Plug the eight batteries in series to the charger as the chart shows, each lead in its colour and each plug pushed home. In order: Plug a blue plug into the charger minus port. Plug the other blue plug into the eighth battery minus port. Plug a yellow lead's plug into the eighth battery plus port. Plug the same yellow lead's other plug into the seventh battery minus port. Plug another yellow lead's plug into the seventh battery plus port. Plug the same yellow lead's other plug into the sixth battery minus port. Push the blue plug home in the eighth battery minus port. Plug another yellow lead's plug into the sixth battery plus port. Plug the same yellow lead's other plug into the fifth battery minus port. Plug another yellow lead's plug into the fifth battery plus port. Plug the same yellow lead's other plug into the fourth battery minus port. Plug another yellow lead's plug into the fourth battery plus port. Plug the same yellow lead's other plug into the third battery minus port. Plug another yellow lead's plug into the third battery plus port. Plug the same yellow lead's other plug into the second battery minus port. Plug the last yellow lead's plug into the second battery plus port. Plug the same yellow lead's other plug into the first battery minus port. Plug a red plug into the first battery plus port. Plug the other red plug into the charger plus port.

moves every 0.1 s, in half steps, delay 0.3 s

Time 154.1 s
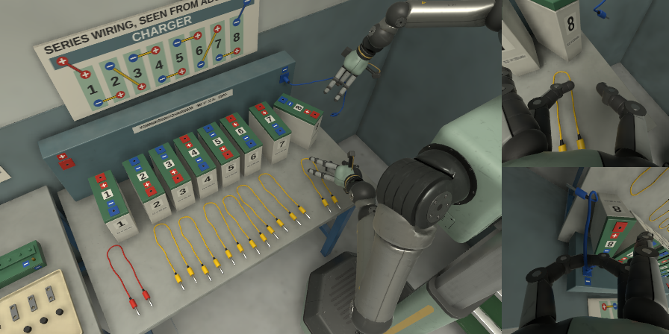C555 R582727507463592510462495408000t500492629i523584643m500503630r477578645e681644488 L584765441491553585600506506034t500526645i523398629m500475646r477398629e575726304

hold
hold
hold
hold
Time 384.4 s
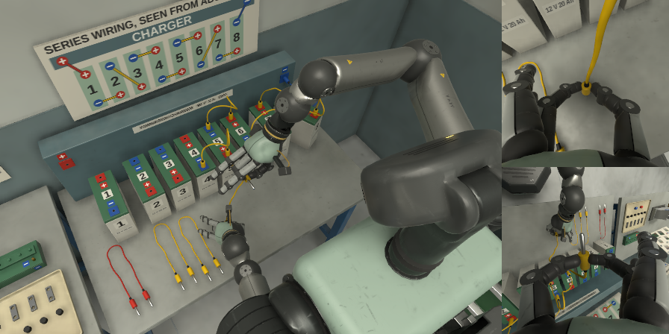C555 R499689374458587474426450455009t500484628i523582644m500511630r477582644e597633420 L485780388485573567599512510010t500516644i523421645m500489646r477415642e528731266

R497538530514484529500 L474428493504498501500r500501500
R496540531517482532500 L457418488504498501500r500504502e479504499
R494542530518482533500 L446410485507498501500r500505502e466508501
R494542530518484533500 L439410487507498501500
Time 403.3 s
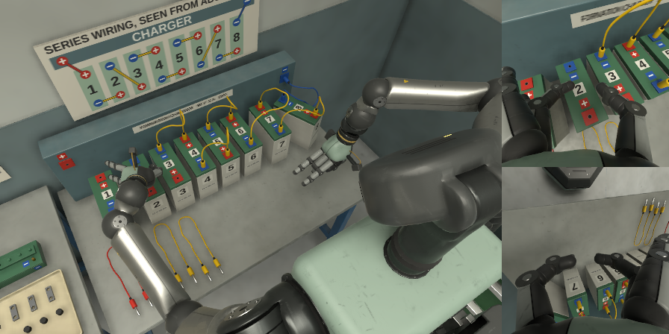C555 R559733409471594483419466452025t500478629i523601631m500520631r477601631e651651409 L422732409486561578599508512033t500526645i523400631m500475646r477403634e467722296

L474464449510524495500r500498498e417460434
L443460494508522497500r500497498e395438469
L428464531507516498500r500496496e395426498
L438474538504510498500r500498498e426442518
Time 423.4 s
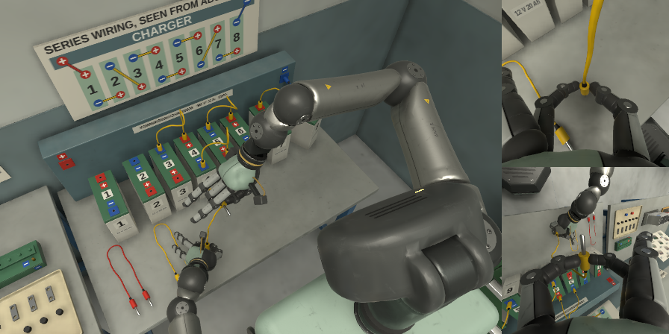C555 R485687354457587474426450455009t500485628i523583643m500511630r477580645e583633401 L470780368507570572598508483013t500515645i523398629m500484647r477397629e481732239

Li500506505r500506505
Li500507505r500507505
Li500507505r500507504
Li500507504r500507504
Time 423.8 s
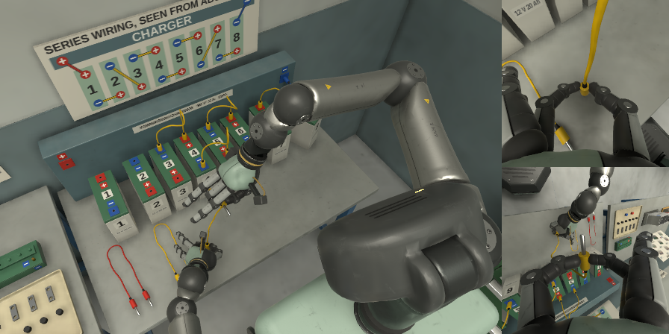C555 R485687354457587474426450455009t500485628i523583643m500511630r477580645e583633401 L470780368507570572598508483009t500513644i523403634m500486645r477403634e481732239

Li500507504r500507504
Li500506504r500507504
R501500501 L501494499i500506503r500507504
R500510508503494508500 L501476499r500506503
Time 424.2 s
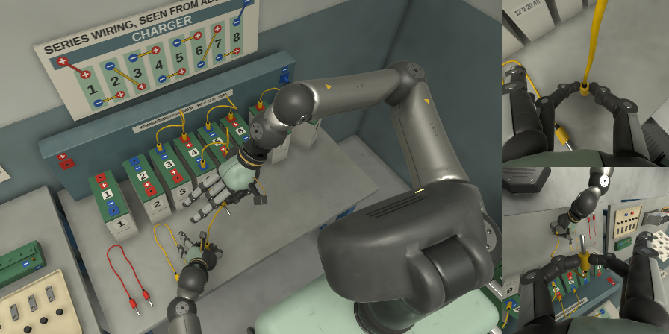C555 R485687354457587474426450455009t500485628i523583643m500511630r477580645e583633401 L470780368507570572598508483009t500513644i523411639m500486645r477412640e481732239

R499522521505488518500 L499454499e489500500
R498532531508484527500t500508496m500485491r500501499 L490434499501496501500i500503501r500503501
R499540540510480531500 L479420497504492501500
R497542541513478533500 L467410494506488503500
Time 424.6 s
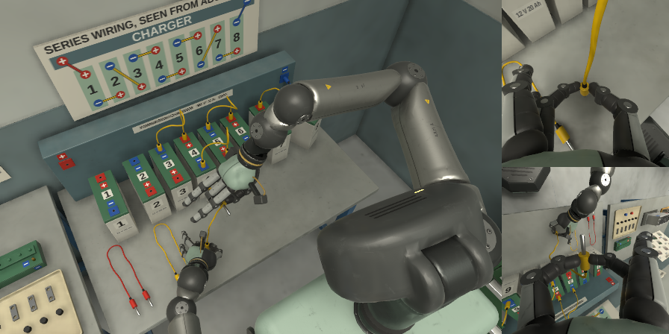C555 R485688355456586474428449453009t500485628i523583643m500511630r477580645e584634401 L470778368507569572598508483009t500513644i523418644m500486645r477419644e481732239

R496544543515480533500r500498500 L457402493507486504500
R496542540517482535500 L452400496509484502500
R494542538517482535500 L449402502510482501500
R495544541517482535500e549544488 L446406521510482501500
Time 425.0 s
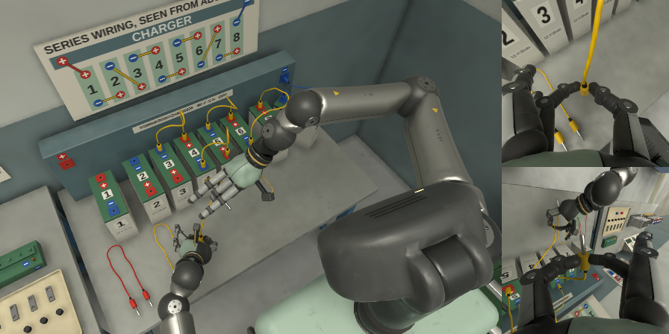C555 R483696364442576472448439441009t500485628i523583643m500511630r477580644e597646402 L466761367502568574599509489009t500513644i523421644m500486645r477422645e479732239

R495544541520484535500e543544486 L444414540510482504500
R496544543520486535500e536546484 L441428560510482504500
R496544540520486535500 L443442573511484502500
R494544538523488535500 L447454581511484502500e460490569
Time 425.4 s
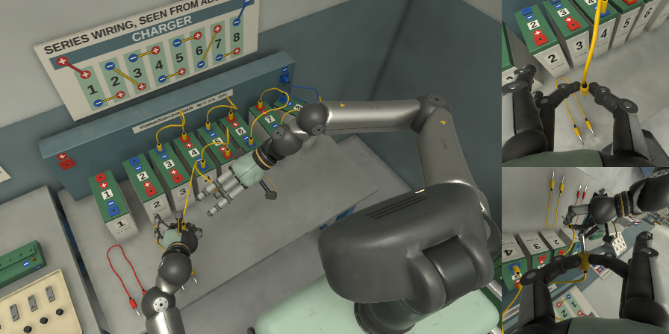C555 R482705372428563472473437427009t500485628i523583643m500511630r477578644e608657400 L454740369491562578599511502009t500513644i523421644m500486645r477422645e476732244

R495544541525490534500 L455462589511484502500e450484566
R496542540525490534500 L474480596509488502500e453478566
R493542540524492536500 L497498601506492503500e460474569
R493544540524494533500 L521514595e473476565
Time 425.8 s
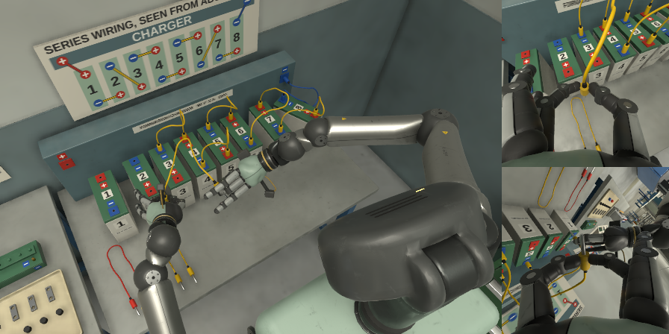C555 R480715382416547473496445416009t500485628i523583643m500511630r477578644e615666397 L442727385480556580598512515009t500513644i523421644m500486645r477422645e470731260

R494544538524496533500 L533526582e487480559
R493542540525498534500 L532532554e497488538
R492544539527498533500 L525532526e501496517
R491542536527500533500 L514520508
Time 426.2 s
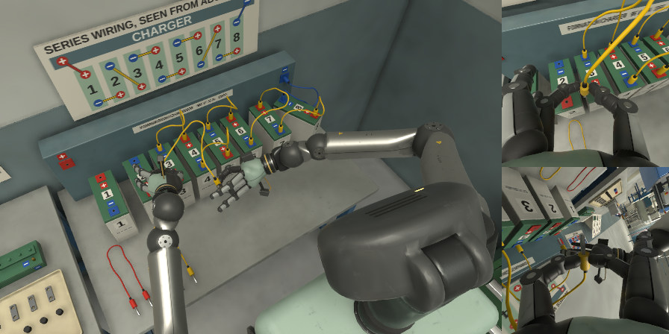C555 R479724392408530475513462408009t500485628i523583643m500511630r477578644e616675394 L440727406475553581597513522009t500513644i523421644m500486645r477422645e462726274

R493538534524502530500
R495534528521502525500
R495524520516502518500
R496512510509502511500
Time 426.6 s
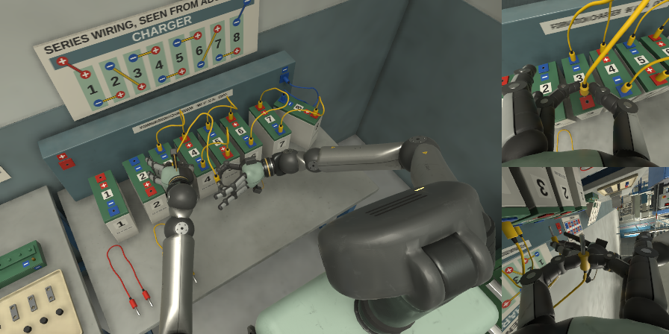C555 R477734401403511477521485403009t500485628i523583643m500511630r477578644e611686391 L445733415474553581597513522009t500513644i523421645m500486645r477422645e462725280

hold
R501498499500502500500
hold
hold
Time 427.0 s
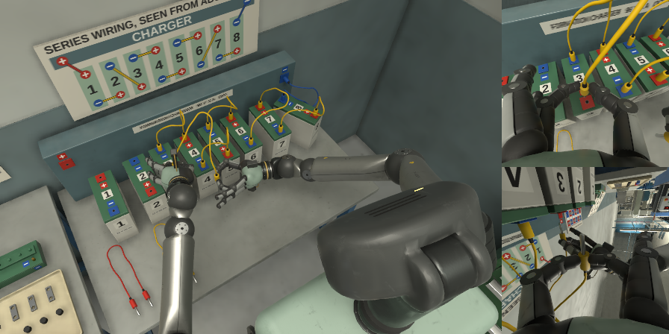C555 R476739406402500479521500402009t500485628i523583643m500511630r477578644e604694388 L445733415475553581597513522009t500513644i523421645m500486645r477422645e462725279

R500498497
hold
R498498496
R497496497 L499498499
hold
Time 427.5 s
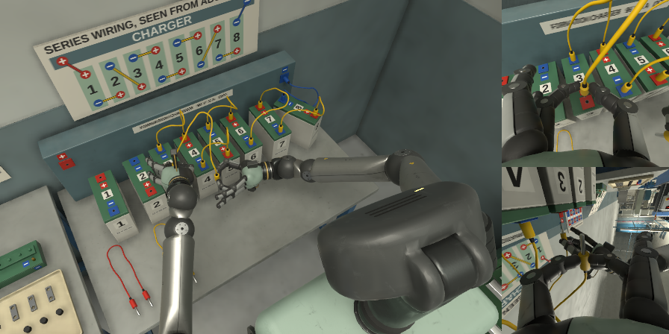C555 R476739406402500479521500402009t500485628i523583643m500511630r477578644e605694388 L445733415475553581597513522009t500513644i523421645m500486645r477422645e462725279

L500498497
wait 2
L505512494501500499500
L510526493
L508528491
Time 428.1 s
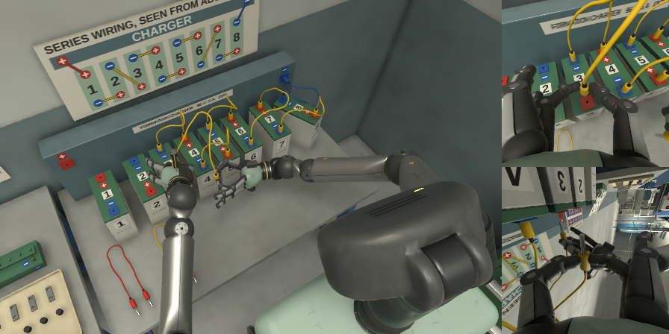C555 R476739406402500479521500402009t500485628i523583643m500511630r477578644e605693388 L445733415475553581597513522009t500513644i523421645m500486645r477422645e462725279

L503524494
L500524497
L499528499
L497532497
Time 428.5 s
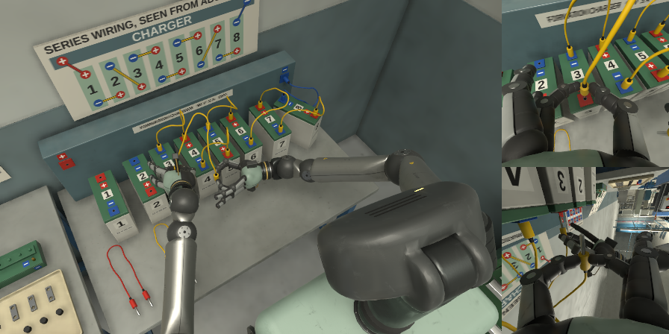C555 R476739406402500479521500402009t500485628i523583643m500511630r477578644e605693388 L447738414475553581597512522009t500513644i523421645m500486645r477422645e463726277

L497534494e497500497
L497538494e497500497
L498540496
L498532496
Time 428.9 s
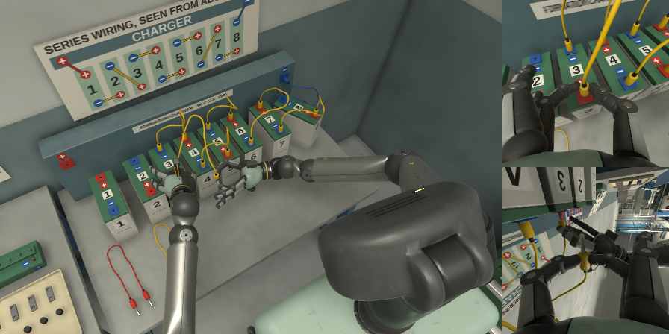C555 R476739406402500479521500402009t500485628i523583643m500511630r477578644e605693388 L446742414475552582597512522009t500513644i523421645m500486645r477422645e463726277

hold
L498518496t500481491i500501501m500533482
hold
hold
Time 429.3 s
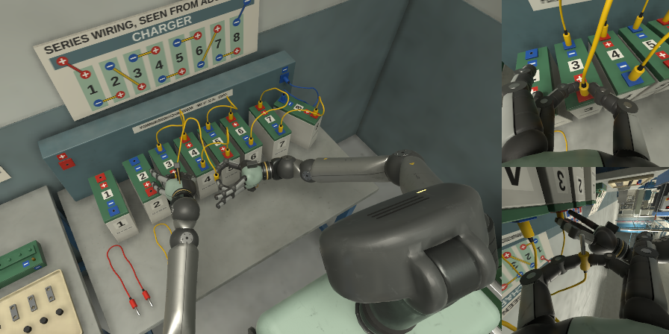C555 R476739406402500479521500402009t500485628i523583643m500511630r477578644e604694388 L446746414475551582597512522009t500512643i523421645m500485646r477422645e463726276

L500510497t500489496m500519492
L500502497t500499500i500500499m500502500
Lt500501500m500499500
L501500496
L506492481t500501499i500499500m500500499
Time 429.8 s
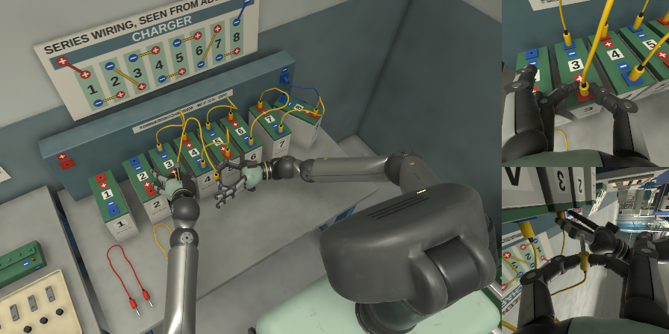C555 R476739406402500479521500402009t500485628i523583643m500511630r477578644e604694388 L446746414475552582597512522011t500513644i523422645m500485646r477422645e463726276

R498498496 L510480466t500499499m500502499
R484498485 L507470454t500502500m500499500
R465498473 L498468449499498499500t500506500i500492496m500497500r500492496e492504465
R448498465 L476466440497498494500t500507501i500486492m500496501r500486492e490504461
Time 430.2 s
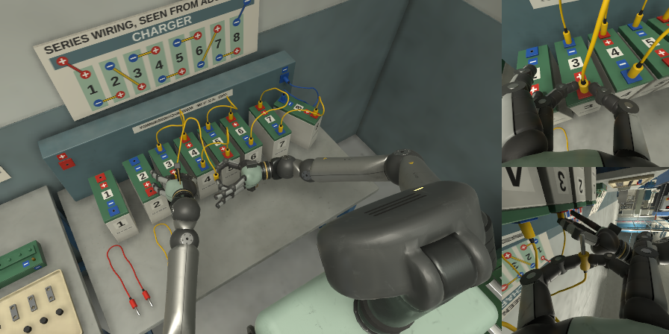C555 R476739406402500479521500402009t500485628i523583643m500511630r477578644e604693388 L447746411475553581597512522013t500514644i523421644m500483646r477422645e463727275

R441498464 L463464431495498493500t500507501i500486492r500486492
R439498460 L487458425493496490500i500487491r500487491
R443498461 L524454427491496489500t500503501i500489491m500499500r500490493
R453498468 L557458444491496489500i500491493m500499500r500492495
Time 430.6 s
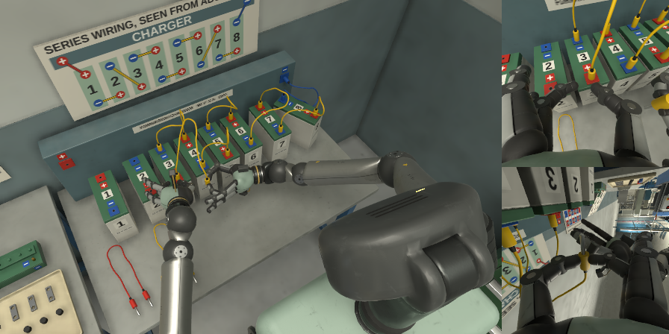C555 R467739401402500479521500402009t500485628i523583643m500511630r477578644e600695387 L444739400475554580597510523020t500518644i523412640m500481646r477414640e462728266

R467498477 L572468466493498490500i500494495r500495497e517504499
R483498489 L564478483494498495500r500496497e497498503
L546486488497498497500i500499499e493498505
L525492493r500498498e497500506
